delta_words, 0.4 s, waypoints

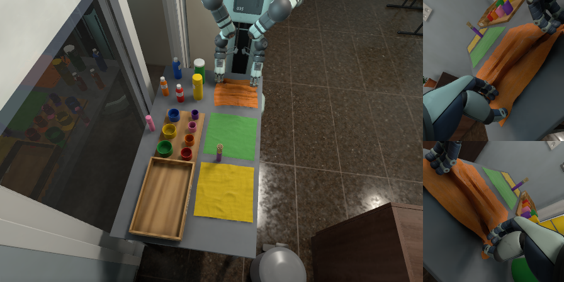R 64 971 955, -1 100 -2, -8 -2 -100, 11, tips 13 29 103, 17 51 105, 3 53 105, -10 48 102. L 239 970 937, -1 100 -1, 13 1 99, 29, tips 13 -18 104, 17 -60 106, 3 -60 105, -11 -60 102. Base. Camera 971, 1 87 50, 100 -1 0

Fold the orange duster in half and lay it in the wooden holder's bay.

R down 5 away 2 tipaway 1 close 4t500501500i500499500m500497500r500500500 L down 3 away 2 tipaway 0 close 21t500495500i500507500m500501500r500506500
